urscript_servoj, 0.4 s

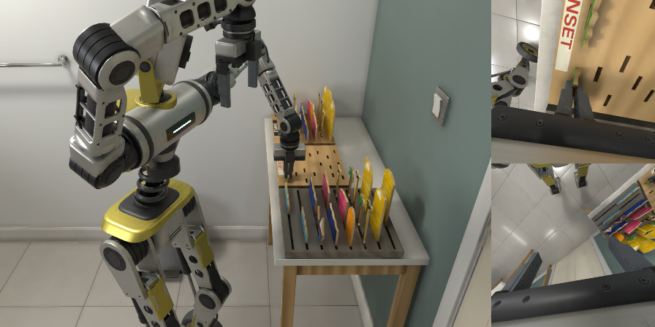R joints 155 11 -102 84 -28 100 -109, 279 1 558, 0 0 -100, 0 100 0, 110. L joints 33 102 -83 116 75 -42 -40, 211 467 42, 0 0 -100, 88 48 0, 5. Torso joints 460. Base. Camera 711 -759 927, -41 74 -54, 88 48 -1
servoj([2.7004, 0.1986, -1.7851, 1.4663, -0.4804, 1.7469, -1.8986]) # right
rq_move(0) # right
servoj([0.5736, 1.7755, -1.4453, 2.0230, 1.3022, -0.7271, -0.6920]) # left
rq_move(242) # left
set_torso([0.460])
set_base([0.000, 0.000, 0.0000])

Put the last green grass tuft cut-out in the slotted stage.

servoj([0.5716, 1.7710, -1.4471, 2.0190, 1.2989, -0.7241, -0.6900]) # left
rq_move(210) # left
set_base([0.000, 0.000, -0.0004])
